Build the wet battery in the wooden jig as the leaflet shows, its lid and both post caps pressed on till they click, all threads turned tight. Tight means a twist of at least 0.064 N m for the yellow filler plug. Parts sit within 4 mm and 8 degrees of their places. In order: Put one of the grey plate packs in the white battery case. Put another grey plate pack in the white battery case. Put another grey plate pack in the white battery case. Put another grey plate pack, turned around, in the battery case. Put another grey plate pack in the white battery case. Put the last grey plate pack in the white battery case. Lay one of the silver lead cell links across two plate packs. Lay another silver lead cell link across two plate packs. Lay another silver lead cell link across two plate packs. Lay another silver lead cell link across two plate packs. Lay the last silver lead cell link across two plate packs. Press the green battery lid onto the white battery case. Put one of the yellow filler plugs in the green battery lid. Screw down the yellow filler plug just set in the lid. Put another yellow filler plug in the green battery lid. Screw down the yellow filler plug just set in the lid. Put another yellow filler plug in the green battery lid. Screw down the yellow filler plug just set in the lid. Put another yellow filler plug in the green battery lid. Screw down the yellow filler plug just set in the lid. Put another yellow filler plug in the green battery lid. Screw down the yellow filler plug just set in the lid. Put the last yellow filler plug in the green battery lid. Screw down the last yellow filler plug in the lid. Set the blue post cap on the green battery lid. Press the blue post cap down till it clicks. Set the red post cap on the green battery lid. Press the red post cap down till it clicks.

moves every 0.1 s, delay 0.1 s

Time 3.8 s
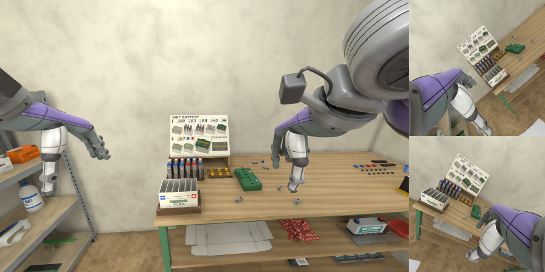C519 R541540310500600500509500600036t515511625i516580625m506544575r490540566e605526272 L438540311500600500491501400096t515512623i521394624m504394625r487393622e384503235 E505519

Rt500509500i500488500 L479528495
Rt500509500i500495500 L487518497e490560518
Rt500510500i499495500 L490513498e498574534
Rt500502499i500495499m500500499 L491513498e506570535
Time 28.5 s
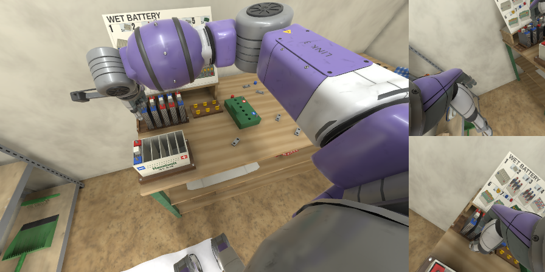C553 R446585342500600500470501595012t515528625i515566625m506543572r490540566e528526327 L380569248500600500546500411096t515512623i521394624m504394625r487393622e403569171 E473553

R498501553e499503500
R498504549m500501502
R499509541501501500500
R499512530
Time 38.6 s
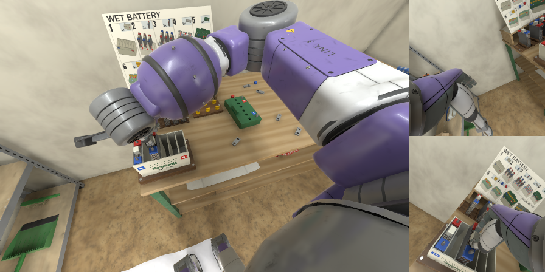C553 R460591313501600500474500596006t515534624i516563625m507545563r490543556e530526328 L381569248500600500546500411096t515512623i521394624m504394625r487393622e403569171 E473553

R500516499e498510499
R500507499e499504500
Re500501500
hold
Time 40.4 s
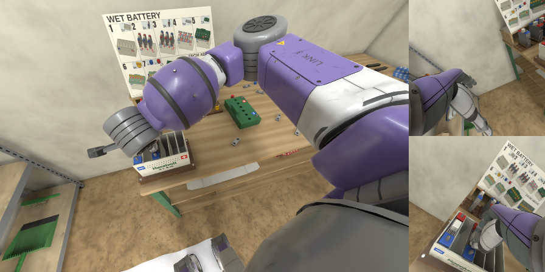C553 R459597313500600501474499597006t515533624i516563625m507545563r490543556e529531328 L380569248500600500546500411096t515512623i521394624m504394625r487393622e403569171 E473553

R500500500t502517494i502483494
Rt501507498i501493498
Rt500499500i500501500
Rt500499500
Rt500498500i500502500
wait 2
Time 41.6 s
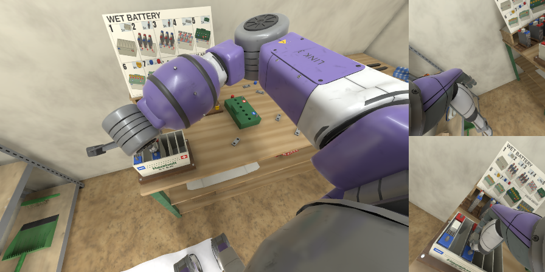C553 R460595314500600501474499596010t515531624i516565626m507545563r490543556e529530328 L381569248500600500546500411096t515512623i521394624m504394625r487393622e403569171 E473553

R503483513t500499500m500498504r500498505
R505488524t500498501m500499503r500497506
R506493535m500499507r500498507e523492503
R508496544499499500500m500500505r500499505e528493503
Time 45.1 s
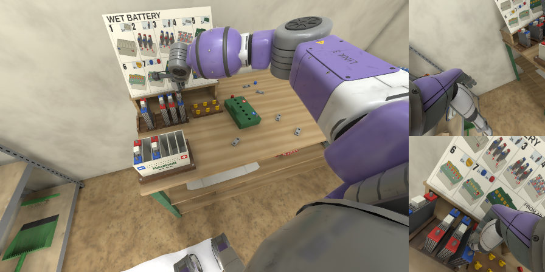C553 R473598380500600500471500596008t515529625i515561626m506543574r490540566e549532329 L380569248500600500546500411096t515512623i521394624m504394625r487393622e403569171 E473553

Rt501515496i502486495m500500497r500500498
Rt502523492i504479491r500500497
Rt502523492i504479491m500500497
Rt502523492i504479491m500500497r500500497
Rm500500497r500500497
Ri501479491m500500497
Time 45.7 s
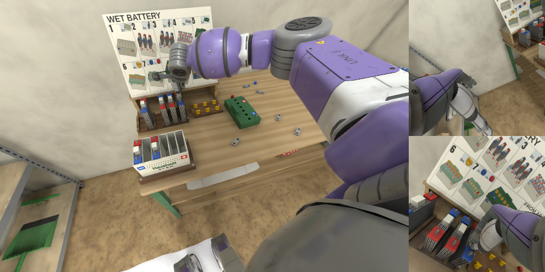C553 R473598380500600500471500596006t516531624i518560626m506543571r490540563e549532329 L380569248500600500546500411096t515512623i521394624m504394625r487393622e403569171 E473553

Rm500500497r500500497
hold
R500498500t504523492m500500497r500501497
R500496500
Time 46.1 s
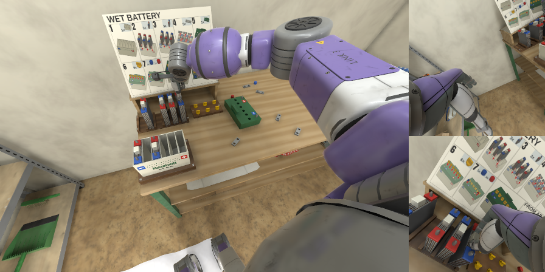C553 R473598380500600500471500596006t515531624i516560625m506544567r490541559e549532329 L381569248500600500546500411096t515512623i521394624m504394625r487393622e403569171 E473553

R500493500
R500490500t503523492m500501498r500501499
hold
hold
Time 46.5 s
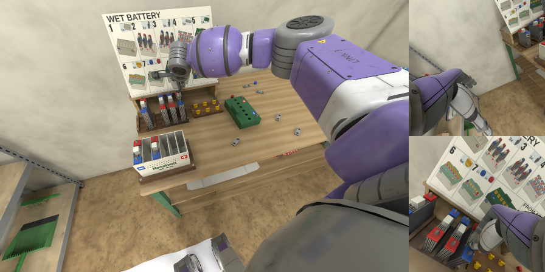C553 R473597379501600500471500596006t516531624i516560625m506544564r490542557e550531329 L381569248500600500546500411096t515512623i521394624m504394625r487393622e403569171 E473553

R499495500
hold
R500496499
hold
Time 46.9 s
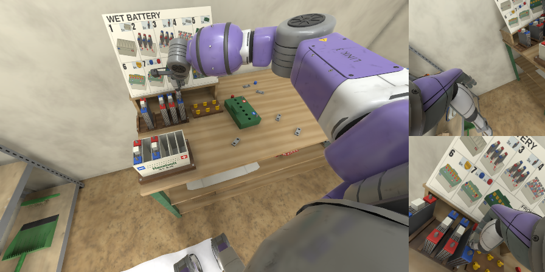C553 R473595380500600500470500596006t516531624i516560625m506545563r490542556e549531329 L380569248500600500546500411096t515512623i521394624m504394625r487393622e403569171 E473553

hold
R500496500
R500493500
R500486499
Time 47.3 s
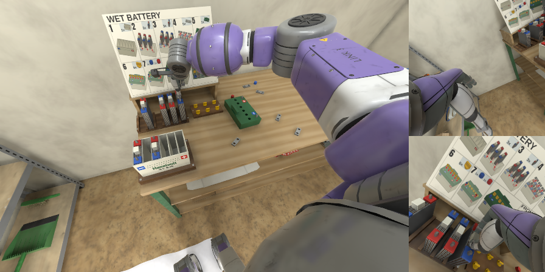C553 R473595380500600500470500596006t516531624i516560625m506545563r490542556e550531329 L380569248500600500546500411096t515512623i521394624m504394625r487393622e403569171 E473553

R500479498e503488500
R500468496e504483500
R500460495e505480499
R500453493e505478498
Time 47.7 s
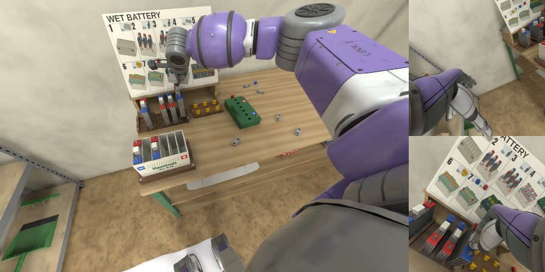C553 R473587379500600500471500596007t516531624i516560625m506545563r490542556e551526329 L381569248500600500546500411096t515512623i521394624m504394625r487393622e403569171 E473553

R500452492e505478497
R500455492e503479497
R500462491e503482497
R500473487e502487498
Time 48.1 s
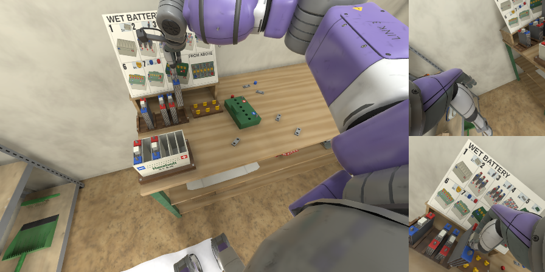C553 R473568376500600500471500596006t516531624i516560625m506545563r490542556e553518328 L380569248500600500546500411096t515512623i521394624m504394625r487393622e403569171 E473553

R500482483e504491498
R500490475e506493498
R500495467e507494498
R501500459e507495498
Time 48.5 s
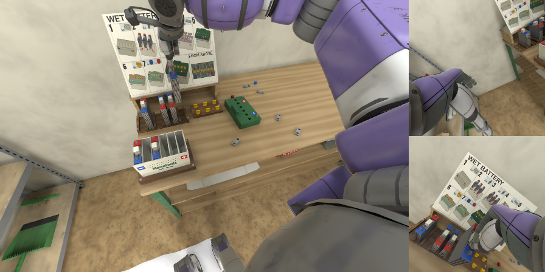C553 R473560368500600500470500596006t516531624i516560625m506545563r490542556e555513327 L381569248500600500546500411096t515512623i521394624m504394625r487393622e403569171 E473553

R500500452e505494498
R500500449e502496499
R500501448e498497500
R500502448e495495500
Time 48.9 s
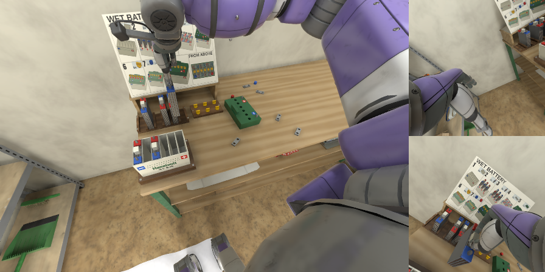C553 R473561349500600501470499596006t516531624i516560625m506545563r490542556e557511327 L381569248500600500546500411096t515512623i521394624m504394625r487393622e403569171 E473553

R500502449e490494500
R500503453e487494500
R500506460e484496500
R500507471e487499501
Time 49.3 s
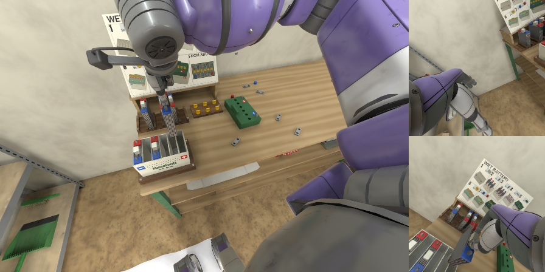C553 R473563328500600501471499596006t516531624i516560625m506545563r490542556e553510327 L380569248500600500546500411096t515512623i521394624m504394625r487393622e403569171 E473553

R500507481e490501501
R500504490e493501500
R500502496e498500500
hold
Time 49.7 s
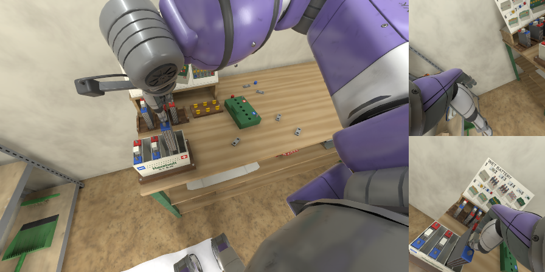C553 R473566318500600500471500596006t516531624i516560625m506545563r490542556e548510327 L381569248500600500546500411096t515512623i521394624m504394625r487393622e403569171 E473553

hold
hold
hold
hold
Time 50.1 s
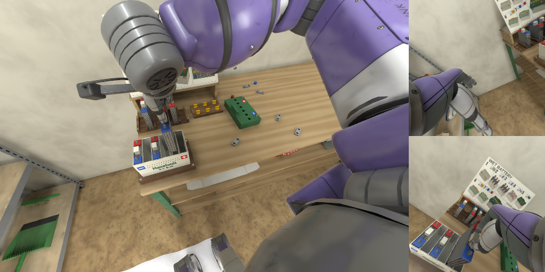C553 R473567318500600500470500596006t516531624i516560625m506545563r490542556e548510327 L380569248500600500546500411096t515512623i521394624m504394625r487393622e403569171 E473553

hold
hold
R500499500
R501501500
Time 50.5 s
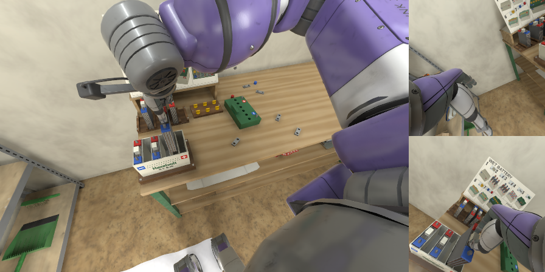C553 R473567318500600500470500596006t516531624i516560625m506545563r490542556e548510327 L380569248500600500546500411096t515512623i521394624m504394625r487393622e403569171 E473553

R501503500
R502504500500499501500
R502504499
R501503499500499500500
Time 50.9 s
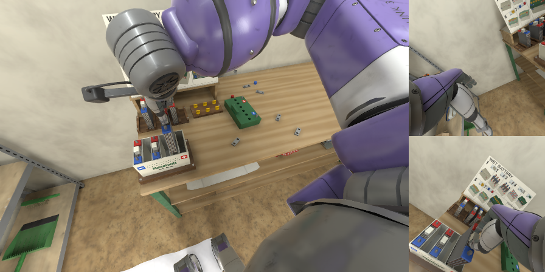C553 R473569318500600500470500595006t516531624i516560625m506545563r490542556e549512328 L380569248500600500546500411096t515512623i521394624m504394625r487393622e403569171 E473553

R500503500
R500504500
R500504500
hold
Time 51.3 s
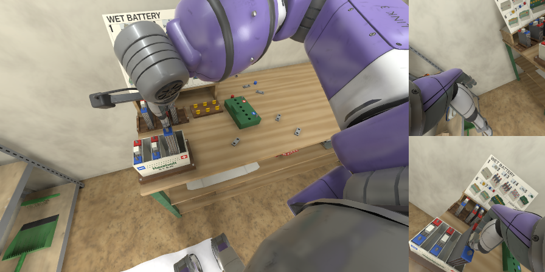C553 R474572318500600500469500595006t516531624i516560625m506545563r490542556e549513328 L380569248500600500546500411096t515512623i521394624m504394625r487393622e403569171 E473553

R500499500
hold
hold
R500506500
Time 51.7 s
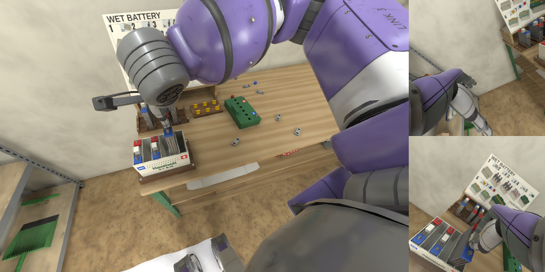C553 R474573318500600500469500595006t516531624i516560625m506545563r490542556e549514328 L380569248500600500546500411096t515512623i521394624m504394625r487393622e403569171 E473553

R500515499e496507501
R499527499e493514502
R499536499e491520502
R499540499e493524502
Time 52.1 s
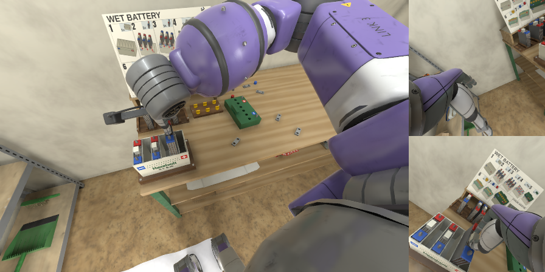C553 R473582318500600500469500595006t516531624i516560625m506545563r490542556e547517329 L381569248500600500546500411096t515512623i521394624m504394625r487393622e403569171 E473553

R500539499e493524501
R500528499e494517500
R500517499e497511500
R499505500e499504500
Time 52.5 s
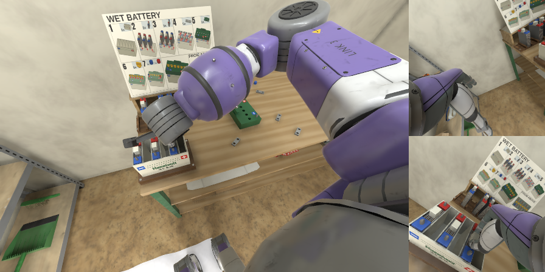C553 R473597318500600500469500595006t516531624i516560625m506545563r490542556e545527329 L381569248500600500546500411096t515512623i521394624m504394625r487393622e403569171 E473553

Re499501500
hold
hold
R500498500
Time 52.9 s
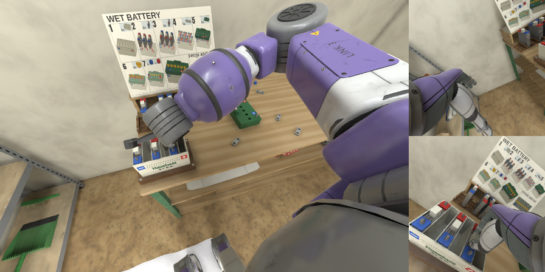C553 R473597318500600500469500595006t516531624i516560625m506545563r490542556e544528329 L381569248500600500546500411096t515512623i521394624m504394625r487393622e403569171 E473553

hold
hold
hold
R500498500
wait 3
Rt501522492i503480492r500501499
R500500500t501511497i502490497
Rt500499500i501500500r500499500
Ri500501500r500499501
Rt500498500i499501500
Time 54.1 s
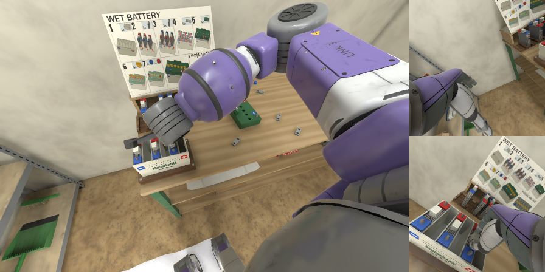C553 R473597318500600500469500595009t516530625i516561626m506545563r490542556e545527329 L381569248500600500546500411096t515512623i521394624m504394625r487393622e403569171 E473553

Rt500498500i499502500
hold
Rt500498500
Rt501497500
Ri500502500
hold
R500499499t501496500i500502499
R500497499
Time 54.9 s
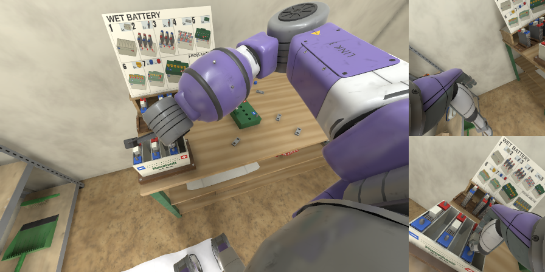C553 R473597318500600500469500595011t516529624i515564625m506545563r490542557e545527329 L381569248500600500546500411096t515512623i521394624m504394625r487393622e403569171 E473553

R499491500
R499484501t500496501i500500501
R497481505t499501501m500499503r500499503
R494483509t499503500m500500504r500499505
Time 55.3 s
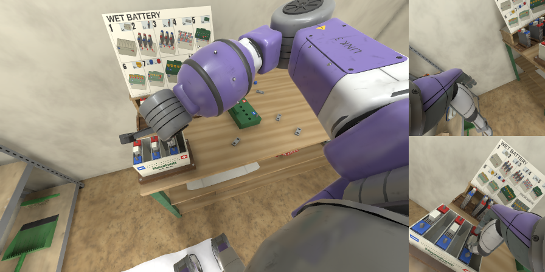C553 R473592318500600500469500595016t516524624i515565625m506544563r490542557e545525329 L381569248500600500546500411096t515512623i521394624m504394625r487393622e403569171 E473553

R488487515m500500504r500498506
R482492523m500500507r500499506e493493499
R476496531500501500500e490495500
R472498538m500500505r500500503e485498499
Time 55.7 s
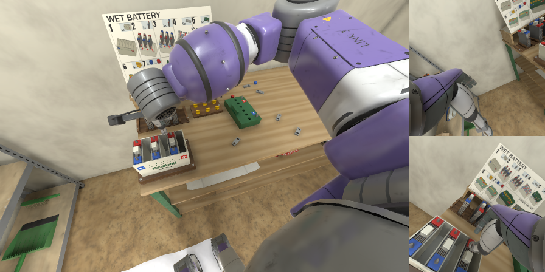C553 R467587326500600500469500595012t516528624i515565626m506544570r490540564e544522329 L381569248500600500546500411096t515512623i521394624m504394625r487393622e403569171 E473553

R469499541e482502499
R468499542m500500502e479503498
R468501542e476505498
R467500543e473505496
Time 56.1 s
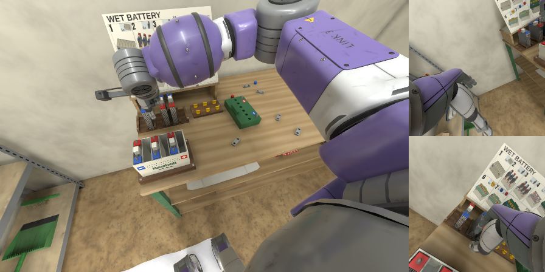C553 R454587344501600499470501595012t516528624i515565626m506544574r490540566e536522329 L381569248500600500546500411096t515512623i521394624m504394625r487393622e403569171 E473553

R468501542e470507495
R469501541501501501500e468508492
R474507535e469511491
R479508528
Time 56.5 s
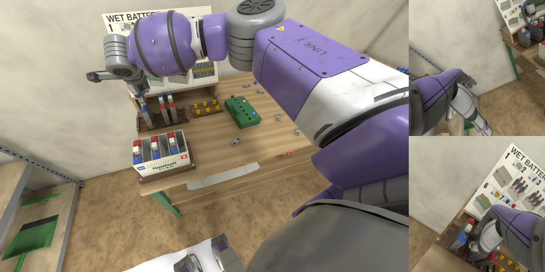C553 R441587361500600499471501596011t516528624i515565626m506543574r490540566e524525326 L381569248500600500546500411096t515512623i521394624m504394625r487393622e403569171 E473553

R487512517
R493510508
R498507503
R500503501
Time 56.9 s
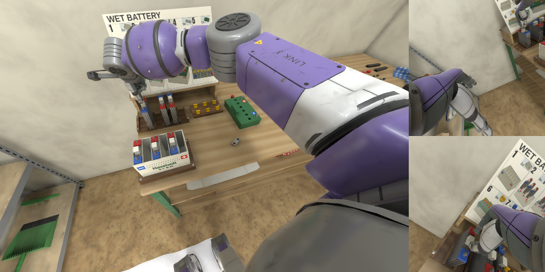C553 R436591368500600499471501596011t516528624i515565626m506543574r490540566e515529324 L381569248500600500546500411096t515512623i521394624m504394625r487393622e403569171 E473553

hold
hold
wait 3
R500506500
R500512501500499500500
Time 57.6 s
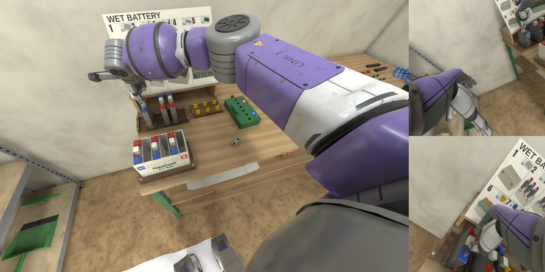C553 R436592368500600500471500596011t516528624i515565626m506543574r490540566e515530324 L381569248500600500546500411096t515512623i521394624m504394625r487393622e403569171 E473553

R500515501
R500513500
R500509500
hold
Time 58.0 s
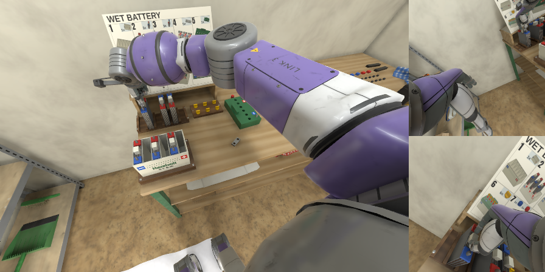C553 R436597368500600500470500595011t516528624i515565626m506543574r490540566e515533323 L381569248500600500546500411096t515512623i521394624m504394625r487393622e403569171 E473553

Ri499502500
R500501500t499500501
Ri499503500
hold
Ri499504500
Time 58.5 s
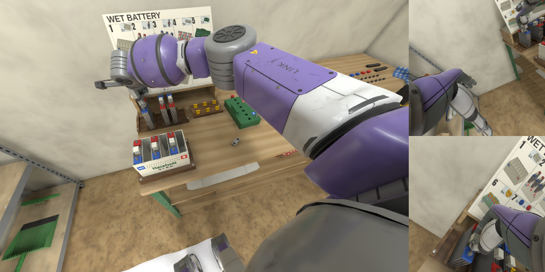C553 R436598368500600500470500595010t514529625i515563625m506544574r490540566e515533323 L380569248500600500546500411096t515512623i521394624m504394625r487393622e403569171 E473553

Rt500501500i500499500
Ri500497501
hold
Rt501501500i501496500
Ri501493500
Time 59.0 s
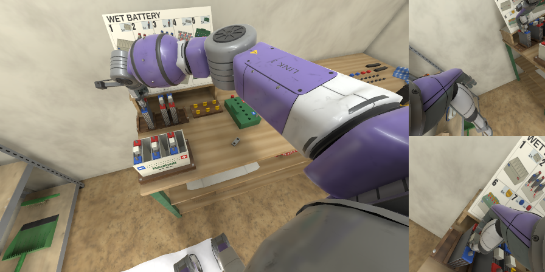C553 R436598368500600500470500595009t514529625i515562626m506544574r490540566e515533323 L381569248500600500546500411096t515512623i521394624m504394625r487393622e403569171 E473553

Rt501506498i501494498
Rt502515496i502486495m500500497r500501498
Rt502523492i503480491r500500497
Rt503524492i504478491m500500497
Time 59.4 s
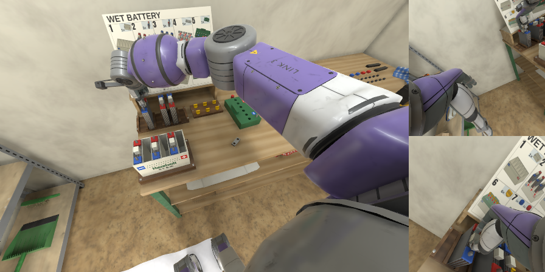C553 R436598368500600500470500595007t515530624i516560626m506544573r490541565e515534323 L381569248500600500546500411096t515512623i521394624m504394625r487393622e403569171 E473553

Rm500500497r500500497
Rm500500497r500500497
Rt501523492m500500497
Rm500500497r500500497
